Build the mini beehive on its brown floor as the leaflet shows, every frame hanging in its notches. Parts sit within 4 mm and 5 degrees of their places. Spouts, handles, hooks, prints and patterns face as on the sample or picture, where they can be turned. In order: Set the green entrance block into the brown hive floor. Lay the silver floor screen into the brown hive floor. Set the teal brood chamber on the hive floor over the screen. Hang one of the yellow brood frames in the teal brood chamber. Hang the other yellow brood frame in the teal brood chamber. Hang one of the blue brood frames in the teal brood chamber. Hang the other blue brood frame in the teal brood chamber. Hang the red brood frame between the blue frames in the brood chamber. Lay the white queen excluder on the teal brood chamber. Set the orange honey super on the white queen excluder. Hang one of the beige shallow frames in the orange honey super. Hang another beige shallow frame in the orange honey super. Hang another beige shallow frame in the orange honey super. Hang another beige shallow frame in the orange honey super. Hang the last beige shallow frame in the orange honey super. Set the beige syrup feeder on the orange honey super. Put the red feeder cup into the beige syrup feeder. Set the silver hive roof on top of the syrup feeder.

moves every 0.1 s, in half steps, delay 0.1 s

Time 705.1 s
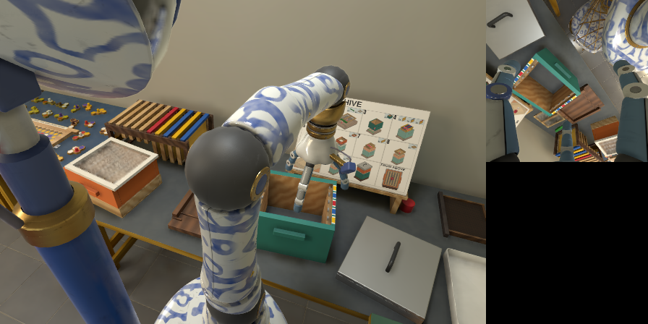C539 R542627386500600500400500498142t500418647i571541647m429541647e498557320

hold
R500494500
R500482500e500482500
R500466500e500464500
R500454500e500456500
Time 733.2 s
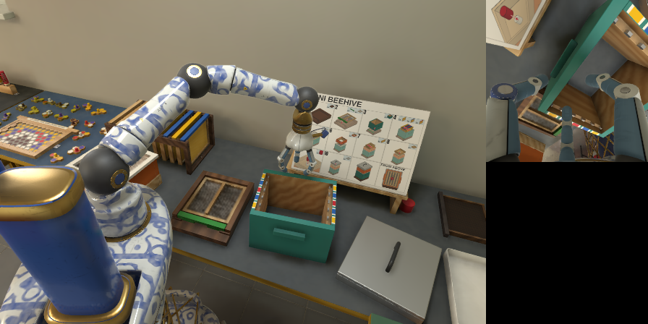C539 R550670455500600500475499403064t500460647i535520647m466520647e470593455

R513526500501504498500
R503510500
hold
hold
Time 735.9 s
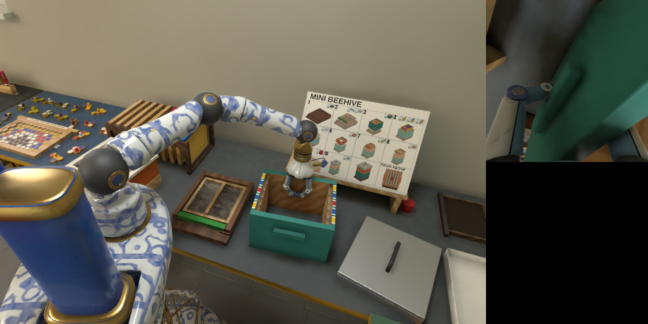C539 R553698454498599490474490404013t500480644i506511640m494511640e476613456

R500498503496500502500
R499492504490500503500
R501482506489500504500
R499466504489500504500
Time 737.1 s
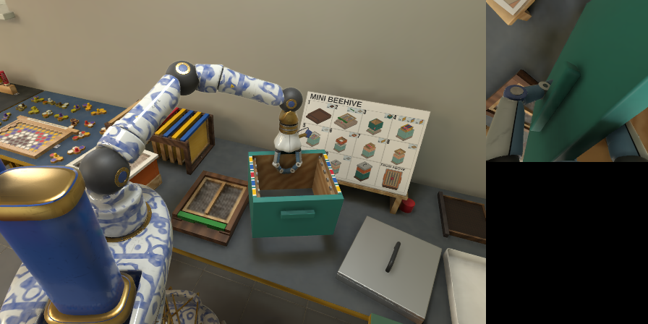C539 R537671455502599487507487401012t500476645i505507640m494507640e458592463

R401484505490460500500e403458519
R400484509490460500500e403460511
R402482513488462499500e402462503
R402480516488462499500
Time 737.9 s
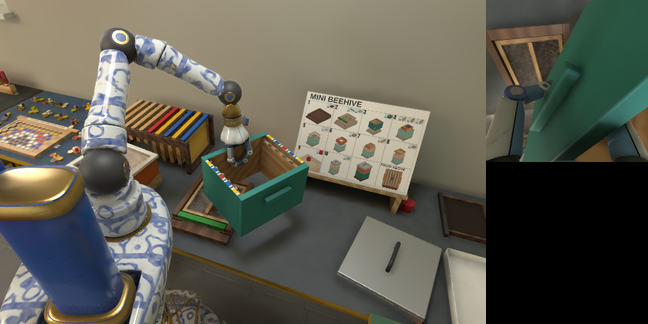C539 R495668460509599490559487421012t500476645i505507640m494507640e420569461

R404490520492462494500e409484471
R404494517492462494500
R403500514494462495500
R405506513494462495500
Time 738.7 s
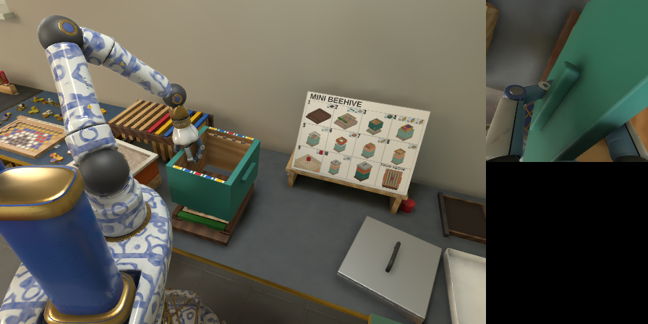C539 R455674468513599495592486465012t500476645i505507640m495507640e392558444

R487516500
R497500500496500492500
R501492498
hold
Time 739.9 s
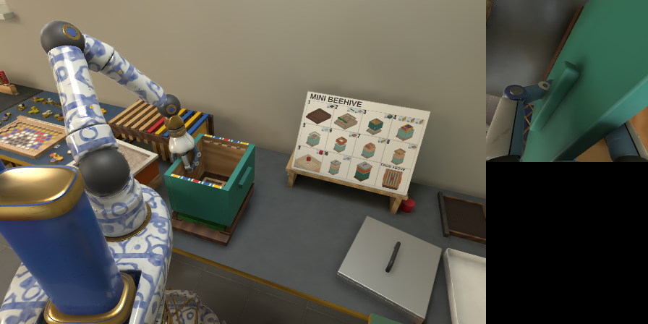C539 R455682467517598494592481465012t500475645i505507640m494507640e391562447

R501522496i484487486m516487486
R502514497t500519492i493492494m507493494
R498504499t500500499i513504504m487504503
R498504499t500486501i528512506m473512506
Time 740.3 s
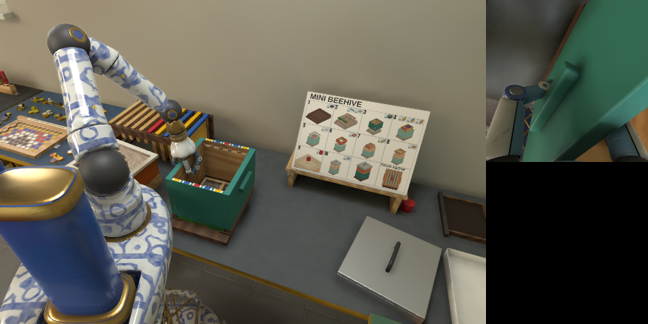C539 R456685467517598494592482465014t500475645i506508640m493508641e392565451

Rt500484501i531514506m470514506
Rt500484501i528513504m472513504
Rt500494501i520509501m480509501
Ri513505500m487505500
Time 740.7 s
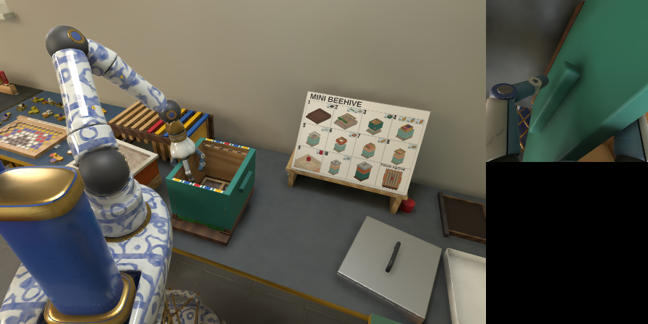C539 R456686467519598493592479465067t500459646i536521647m464521647e391566451

R494496501500500503500t500502500
R494490501504500508500i502500500m498500500
R494488501504500511500i498499500m502498500
R494488501503500512500i493497500m507497500
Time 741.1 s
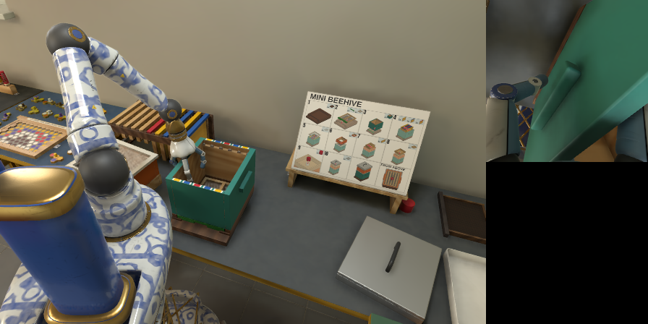C539 R455685467516599495592483465079t500460647i545525647m455525647e392564450

R494488501503500512500i491496500m509496500
R494488501503500512500i492496500m508497500
R496490499505500514500
R497488500506500512500
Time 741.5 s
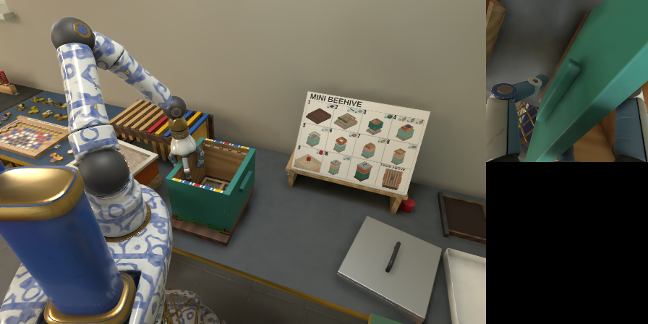C539 R453682467505600498593494465066t500460647i536520647m464521647e399559448

R497480500502500507500
R497470500i499500500
R497450500
R500434500
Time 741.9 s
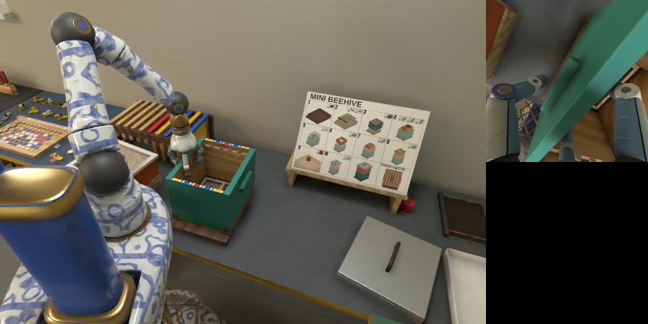C539 R452677467502600499594497465065t500460647i535520647m465521647e400557445

R500426500
R499426502
R499442502
R498462499
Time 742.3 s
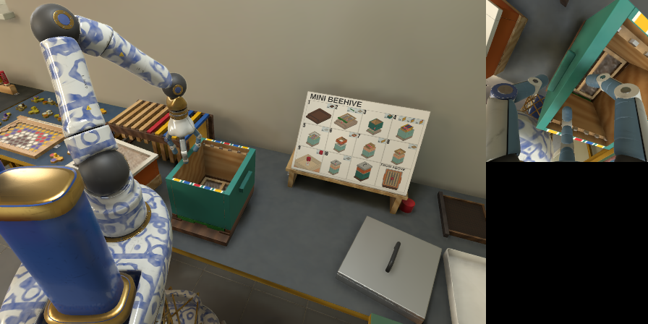C539 R452661467502600499594498465064t500460647i535520647m465521647e397549432

R500480500e492498491
Re494502501
hold
hold
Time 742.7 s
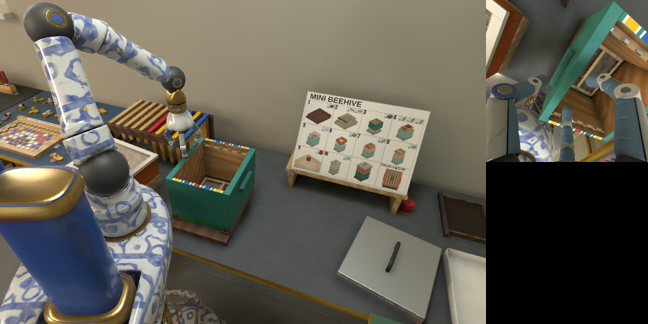C539 R452659468502600499594498465064t500460647i535520647m465521647e396549431

R500492500
R500486500
R500482500
R500484500
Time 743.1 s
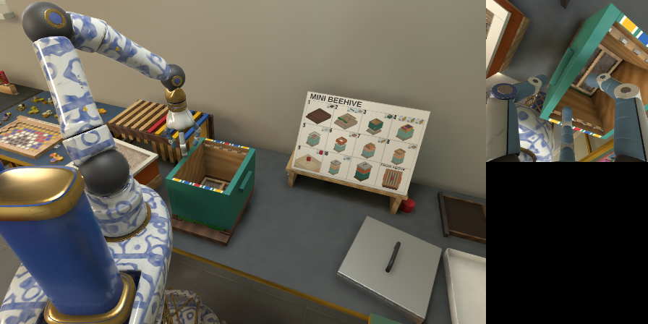C539 R452657468502600499594498465064t500460647i535520647m465521647e396548430

R500490500
R500496500
hold
hold
B500504500
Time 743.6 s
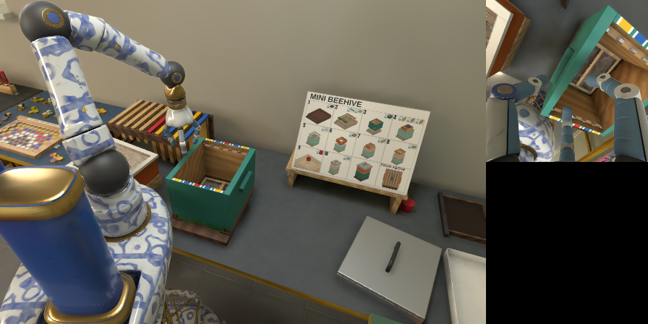C539 R452655468502600499594498465064t500460647i535520647m465521647e395548429

B501513500
B502525500
R496498502500500500500 B503533500
R497500500 B503533500
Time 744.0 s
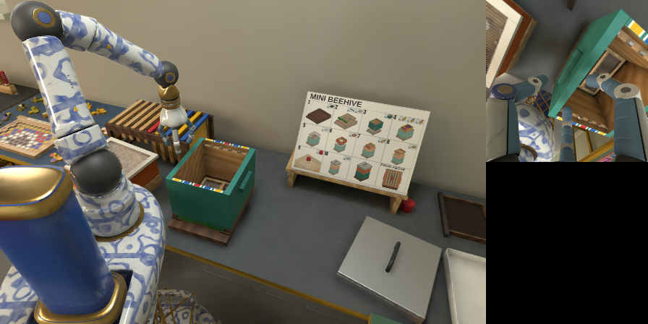C539 R445655468502600499594498465064t500460647i535520647m465521647e390548429

R500500500 B502524500
B501511500
hold
hold
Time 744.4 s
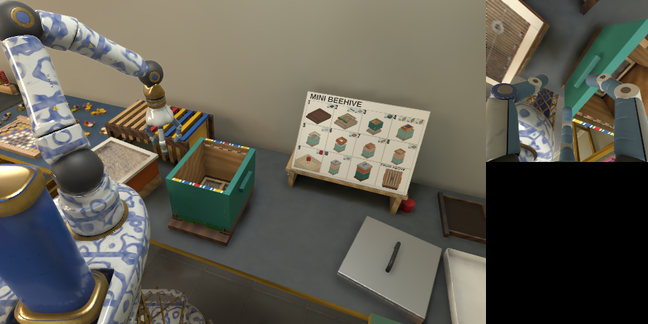C539 R436655469502600499594498465064t500460647i535520647m465521647e380548430

hold
hold
hold
hold
R501484508t500505500i495497500m505497500
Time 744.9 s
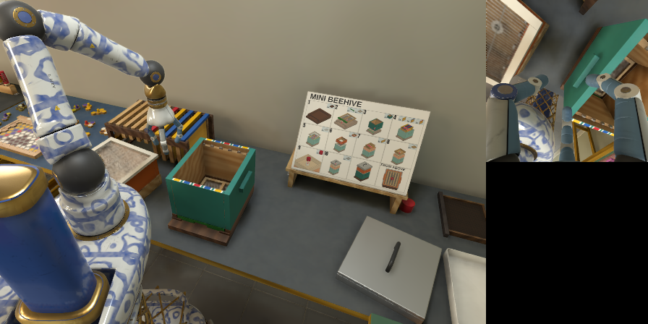C539 R437655469502600499594498465064t500460647i535520647m465521647e380548430

R502470524t500511500i490494500m510494500
R506466555t500512500i489494500m511494500
R509472587500502503500t500502500i498499500m502499500
R510488606502502504500t500508497i489494496m511494496
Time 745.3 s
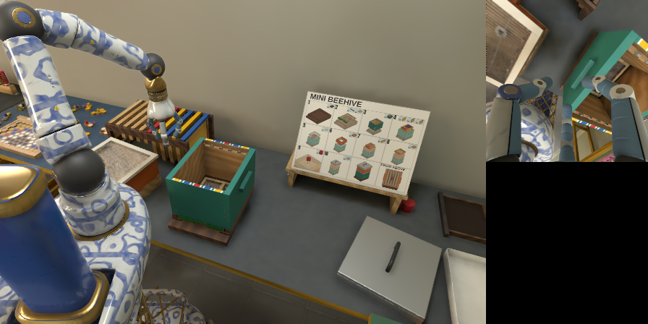C539 R437650474502600499594498465047t500469647i527516647m472516647e380549431

R512502610502500504500t500502500i498499500m502498500
R513516608502500504500t500506499i493496498m508495498
R511526607t500514495i483490492m517490492e520560579
R510534606505502504500t500500501i500500501m500500501e524566574
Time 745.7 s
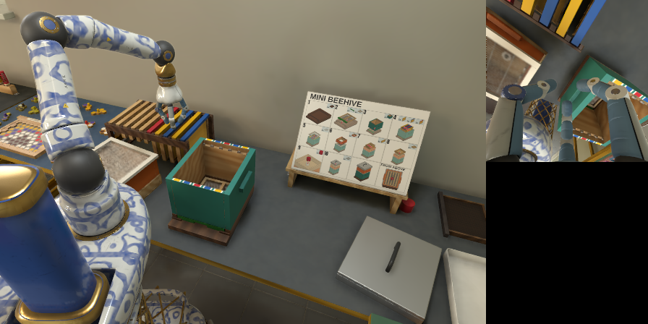C539 R440649497499600499593500464035t500474646i522513646m478513646e383558448

R510540606t500502500i497498500m503498500
R512542603505500504500t500493504i510505505m490506505
R511544601505500504500
R510552596505502504500t500497501i505503502m495503502
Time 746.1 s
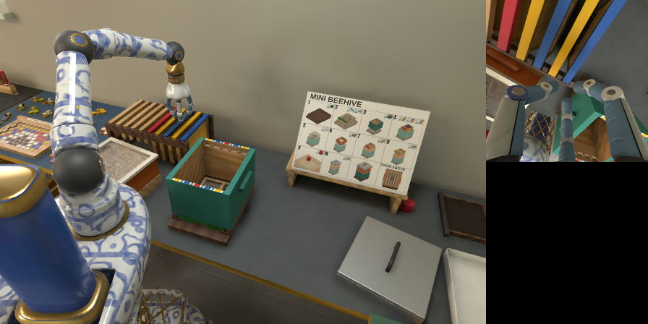C539 R443658523497600500593503463028t500477646i518510645m482511645e393577466

R510558586
R508554559
R504542531504500501500
R500524513
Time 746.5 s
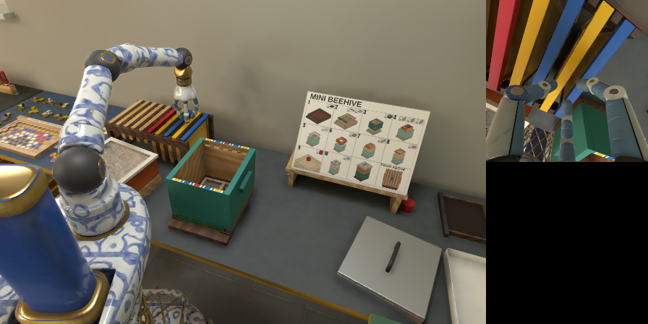C539 R445668538496600501593504463034t500475646i522512647m478513647e400589473

hold
hold
hold
R500506500
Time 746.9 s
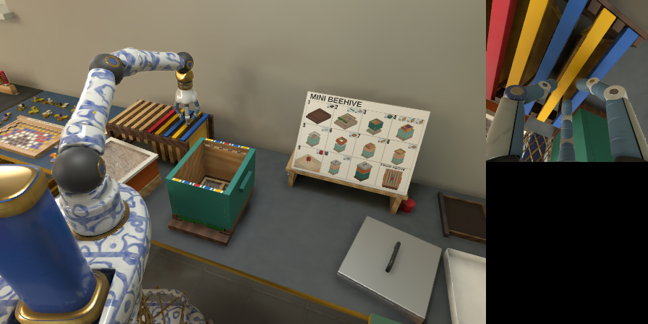C539 R445671539496600502593505463034t500475646i522512647m478513647e401591473

R502514501502500501500
R502524501
R500530500t500502500i498499500m503498500
R500522500t500505500i496498500m505497500
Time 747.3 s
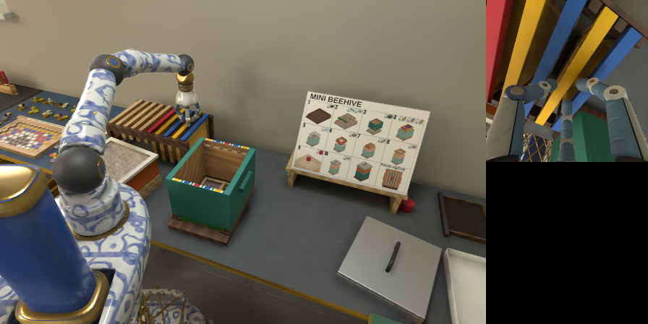C539 R445674539495600503593505463034t500475646i522512647m478513647e401592474

R500510500
Rt500502500i495497500m505497500
Rt500499500i495497500
Rt500503499i496497498m504497498
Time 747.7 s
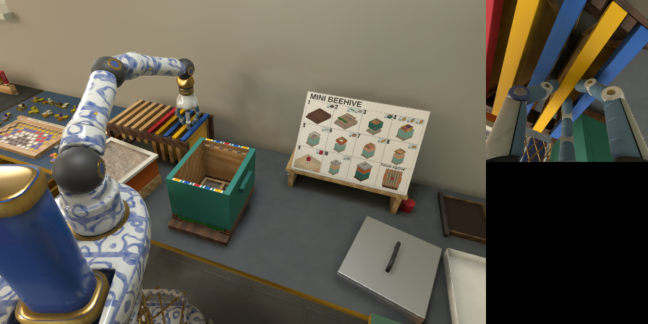C539 R445677539495600503593506463026t500477647i518511647m482511647e402593474

Rt500507497i493496496m508495495
R500496500t500511496i491494494m510494494
R500484500
R501466498497500500500m507494496e497494498
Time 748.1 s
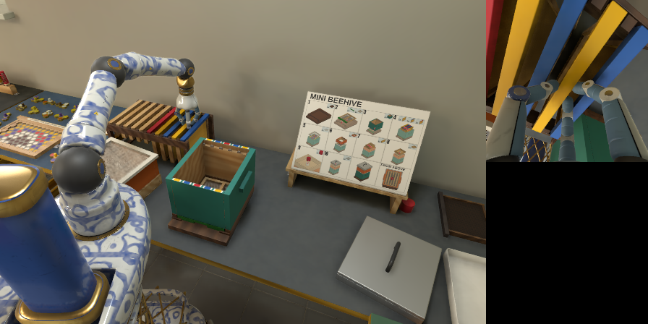C539 R445677539495600503593506463020t500478646i514510645m487509645e402593474

R501436498
R500408500
R500392500
R500386500
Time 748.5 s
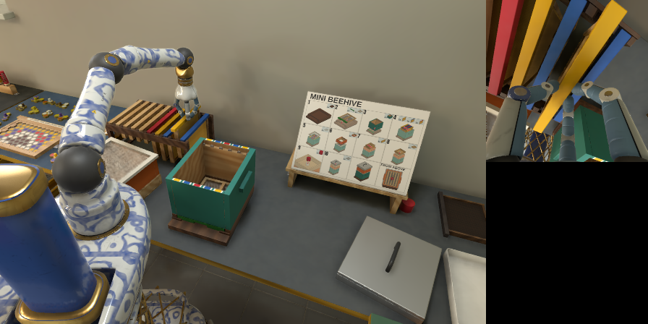C539 R445661539495600502593505463018t500478646i512509644m488510645e402586472

R500386500
R502388497
R505396484500500500500
R508408466e498460476
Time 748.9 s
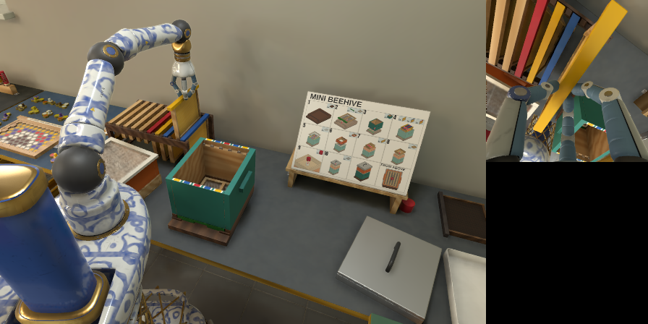C539 R445640539495600502593505463018t500478646i512509644m489509644e405581469

R510426437e475446463
R517446412
R522460396
R524470393
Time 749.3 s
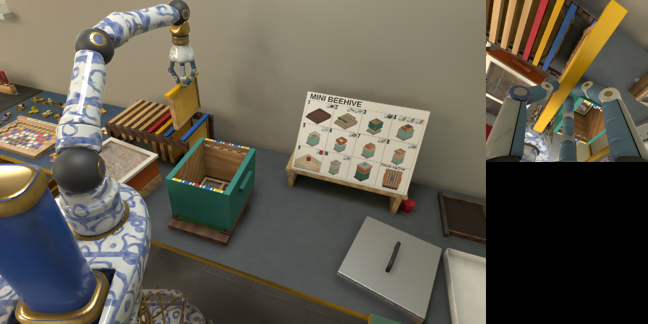C539 R448624527495600503593506463018t500478646i512509644m489509644e401569461

R527474392497498500500
R527476392e483448439
R528480391
R528486391
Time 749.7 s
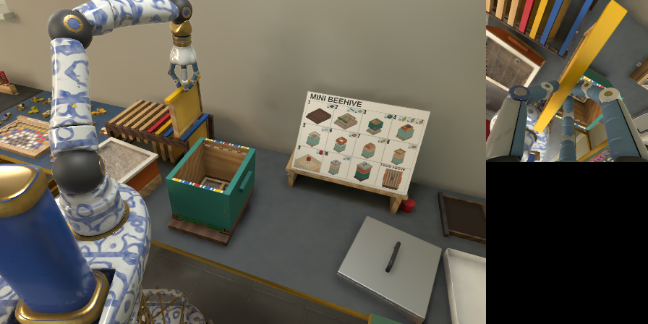C539 R453618501494600503593507464018t500478646i512509644m489509644e396552443

R529494389
R528504391498498499500
R526516394e504468435
R524528403t500510496i496494498m504493497
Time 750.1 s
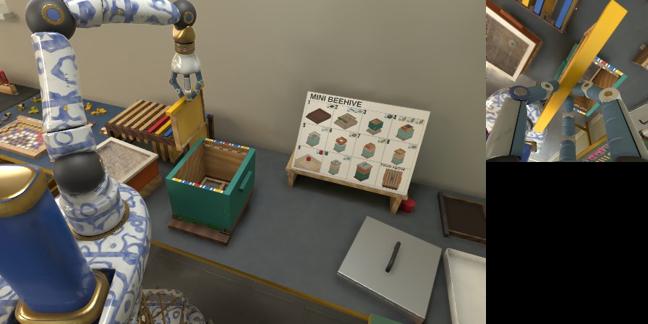C539 R459618478494600503593507464018t500478646i512509644m489509644e397543428

R517536432
R509534462
R504522485
hold
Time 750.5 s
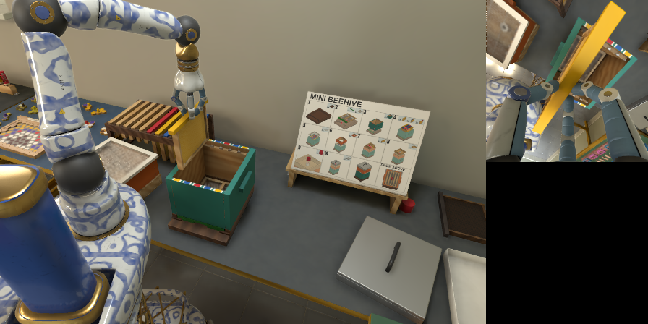C539 R461625465494600502593507465018t500478646i512509645m489509644e398541423

hold
hold
R508504496502498504500
R517512491505498506500
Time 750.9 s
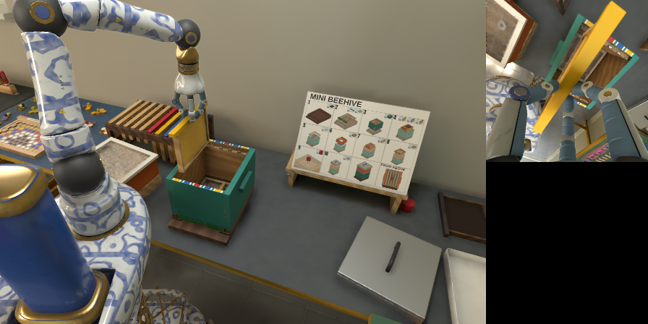C539 R462626465494600502593506464018t500478646i512509645m489509644e398541423

R514528491506500505500
R504544498
R500570500500500500500
R500596500
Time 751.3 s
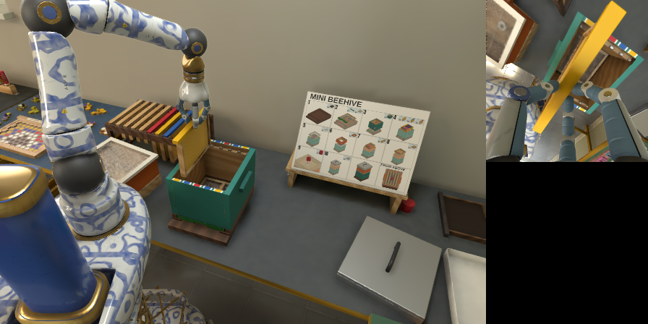C539 R464633464491599505593510465018t500478646i512509645m489509644e401543428

R500610500
R500610500
R498592499
R500570497
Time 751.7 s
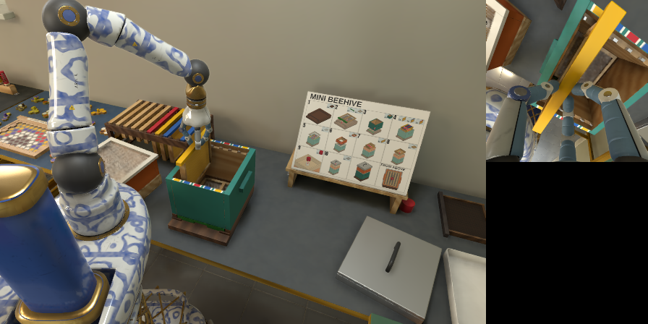C539 R464654464491599504593510465018t500478646i512509645m489509644e404548437

R500548497e510520530
R500534500t500508497i497495498m503495498
R500518500t500503499i499498499m501498499
R501506498t500499500i501500500m499500500
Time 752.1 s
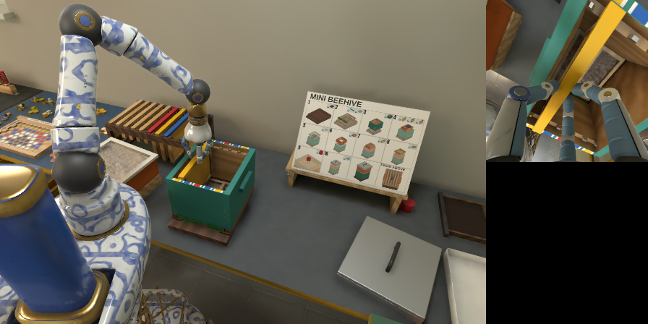C539 R463666463491600505593510465018t500478647i512509645m488509645e408553445

R500500500t500499500i501501500m499501500
Rt500498500i502501500m498501500
R502496501503500510500i503501500m498501500
R503494500504500518500t500498499m498501500
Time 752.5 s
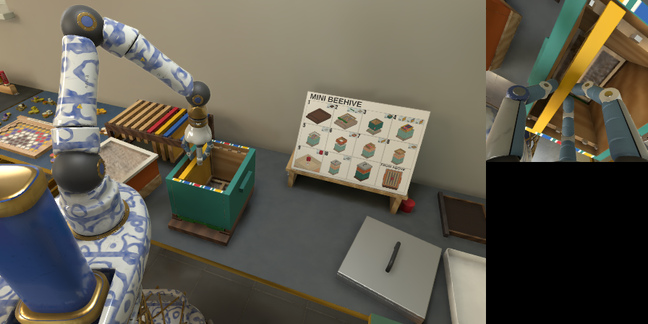C539 R463666463491599505593510465022t500476647i513510645m487511645e409553445

R506492499504500521500
R503492500504498521500
R497494500505500514500t500501500i503501501m496501501
R492498501i504501501m495501501
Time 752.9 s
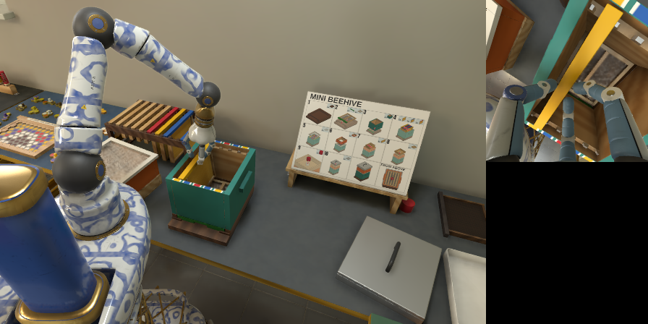C539 R464665463478597508591523466026t500474646i515511645m486511645e415554446

R488498503i505501501m495501501
R488500506i504501501
Rm498500501
R497500500
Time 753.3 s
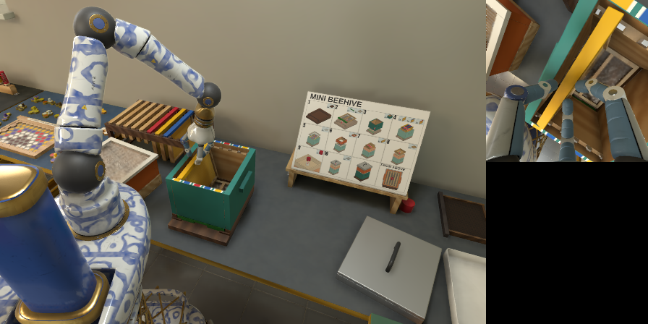C539 R461665464476597509590526466031t500475646i520512646m481512646e414554445

hold
Rm499500500
hold
R500496500
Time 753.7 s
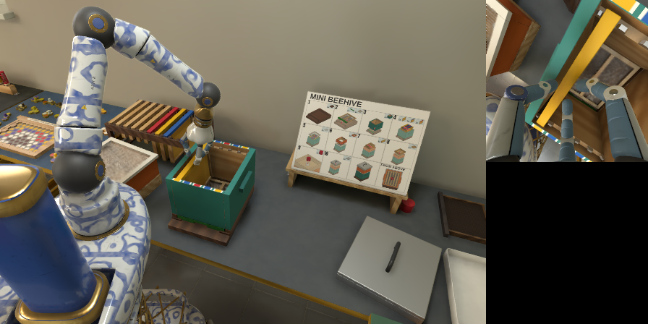C539 R461665464476597509590526466032t500475646i521512646m480512646e414554445

R502486501
R500472503t500499500i502500500m499500500
R497454508
R491442521
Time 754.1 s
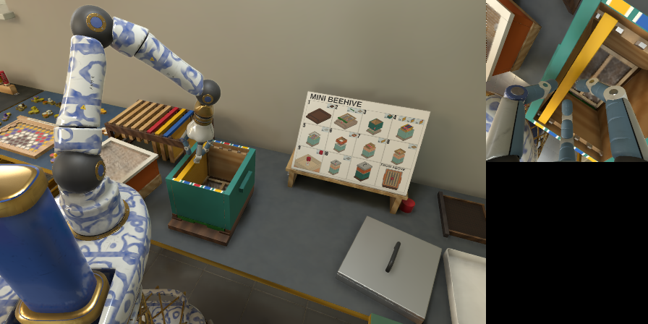C539 R461662465476597509590526466033t500475646i521512646m479512646e413552443

R478448549498500499500
R464464576496500495500
R457480593498500493500e459514521
R456492597498500493500
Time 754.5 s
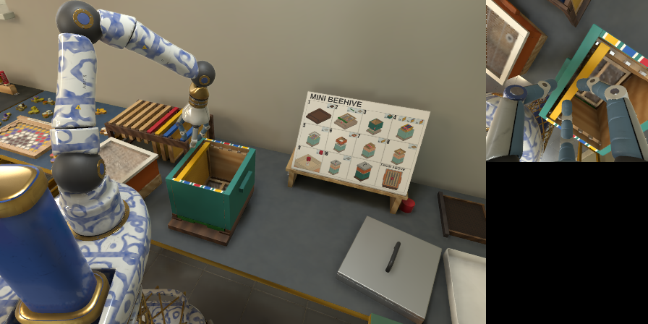C539 R456651477478597508591523466035t500474646i522512646m478512646e405551442

R456500597499500494500
R454506596499502494500
R455512594499502494500
R457516596499500494500
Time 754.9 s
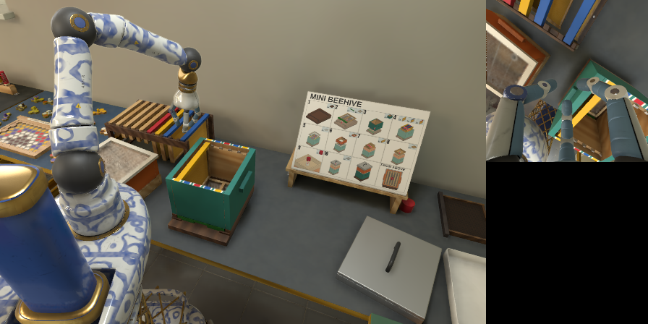C539 R448651495482598506592519465035t500474646i523512646m478512646e400555448

R457520596499500494500
R457522593500502493500
R457526593500502493500e478556546
R460528592499500494500e484564548
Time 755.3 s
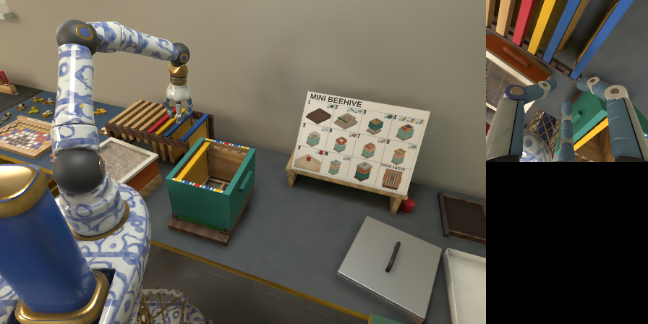C539 R440655516487599504592513464035t500474646i523512646m478512646e395565457

R460532592499500494500
R461536591500500493500
R463544585500502493500
R468550571499502494500
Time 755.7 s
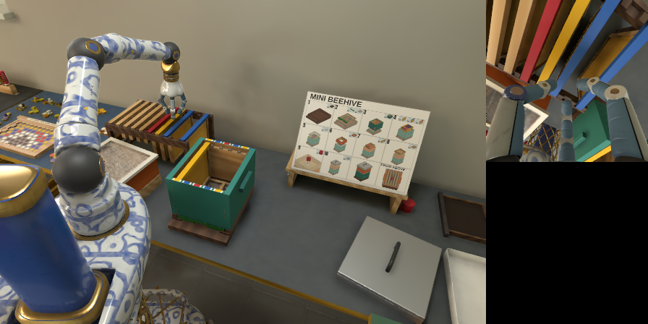C539 R431661535492600502593508464035t500474646i523512646m478512646e393580468

R480548545
R493538522
R501518508
R502506501
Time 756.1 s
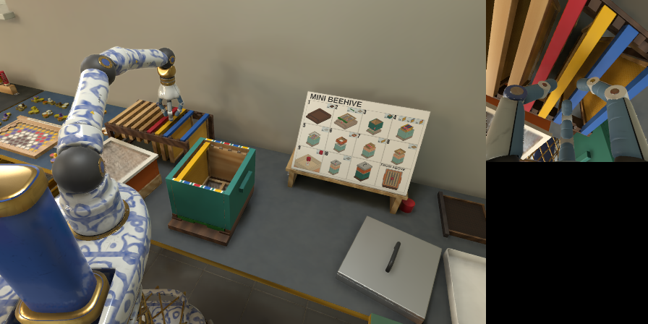C539 R426671546495600501593505463035t500474646i523512646m478512646e395592474

hold
hold
hold
R502500501
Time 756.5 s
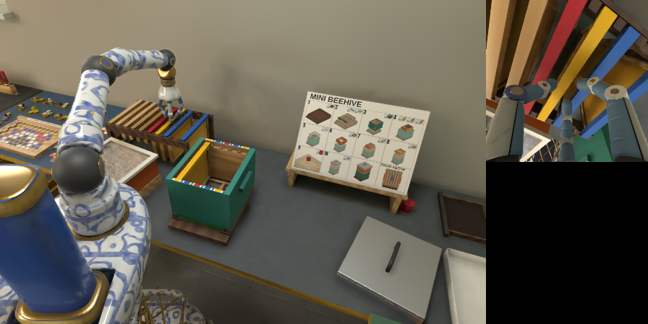C539 R426671547495600502593505463035t500474646i523512646m478512646e395592474

R500506503
R502514504501500498500
R503524502
R500528500t500502500i498499500m502499500
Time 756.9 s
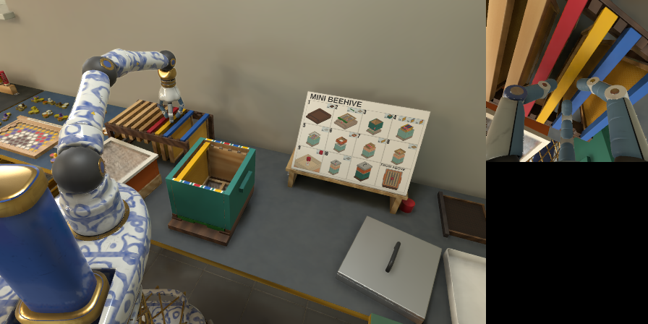C539 R427673547496600502593505463035t500474646i523512646m478512646e395593474

R500522500t500504500i496498500m504498500
R500510500t500504500
Rt500504500i496498500m504498500
Rt500499500i496498500m504498500
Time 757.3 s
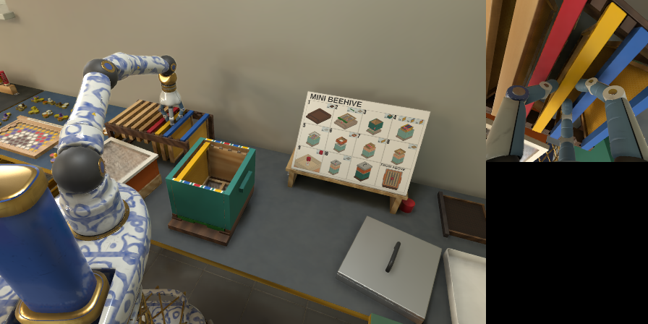C539 R427677547496600502593505463028t500477647i519511647m481511647e395595475

Rt500501500i499499500m501499500
Rt500504498i496497497m504497497
R500498500t500509497i493495496m507495496
R500486497502500501500t500510496i491494495m509494495
R500468497m507494496
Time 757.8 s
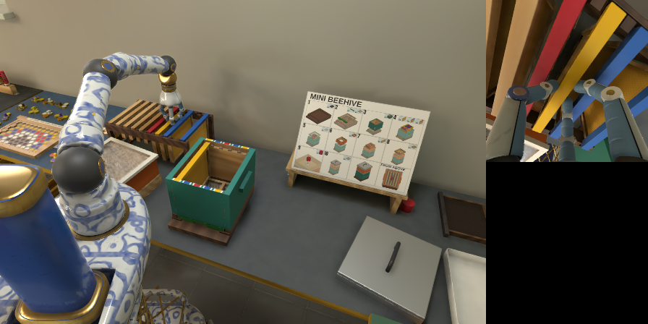C539 R427677547496600502593505463024t500478646i516510645m484510645e395595475

R500440497i492495496m507494496
R501416498i494495497
R501400498e506468489
R500394500
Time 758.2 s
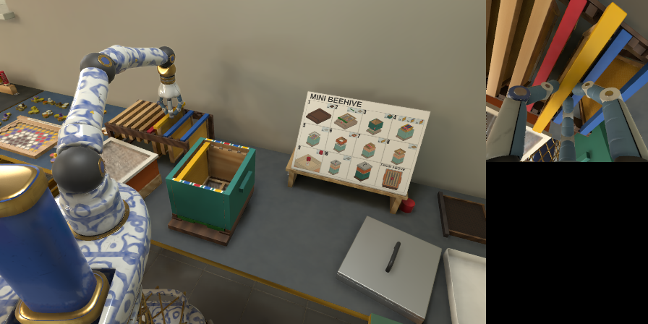C539 R427666547495600503593506463020t500478646i513510644m487510644e395589472

R500392500
R502392497
R506396492499500502500
R511404483
